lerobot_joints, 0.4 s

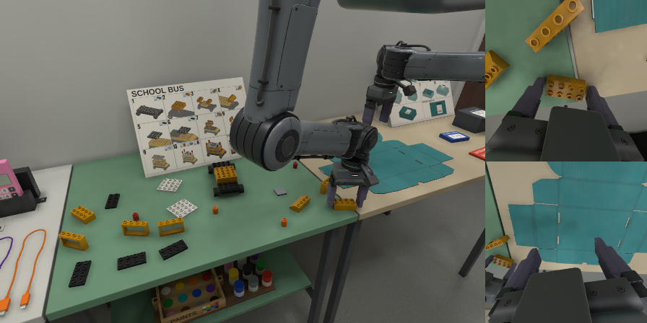R joints -42 9 -9 133 60 -91 -48, 170 -290 949, 0 0 -100, 0 -100 0, 94. L joints -1 17 -84 93 -5 -77 51, 67 -29 802, 0 0 -100, -61 -79 0, 74. Torso joints 615. Base. Camera -282 600 1332, 69 -51 -51, -60 -80 0
{"right_j1.pos": -41.6, "right_j2.pos": 8.7, "right_j3.pos": -8.8, "right_j4.pos": 132.7, "right_j5.pos": 59.9, "right_j6.pos": -90.8, "right_j7.pos": -47.6, "right_grip.pos": 100, "left_j1.pos": -0.6, "left_j2.pos": 16.6, "left_j3.pos": -84.4, "left_j4.pos": 93.3, "left_j5.pos": -4.6, "left_j6.pos": -76.9, "left_j7.pos": 51.3, "left_grip.pos": 79, "t1.pos": 615.2, "forward.pos": 0.0, "left.pos": 0.0, "turn_left.pos": 0.0}

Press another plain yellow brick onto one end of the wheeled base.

{"right_j1.pos": -41.6, "right_j2.pos": 8.7, "right_j3.pos": -8.8, "right_j4.pos": 132.7, "right_j5.pos": 59.9, "right_j6.pos": -90.8, "right_j7.pos": -47.6, "right_grip.pos": 100, "left_j1.pos": -0.6, "left_j2.pos": 16.5, "left_j3.pos": -84.4, "left_j4.pos": 92.8, "left_j5.pos": -4.6, "left_j6.pos": -76.5, "left_j7.pos": 51.2, "left_grip.pos": 56, "t1.pos": 615.2, "forward.pos": 0.0, "left.pos": 0.0, "turn_left.pos": 0.0}
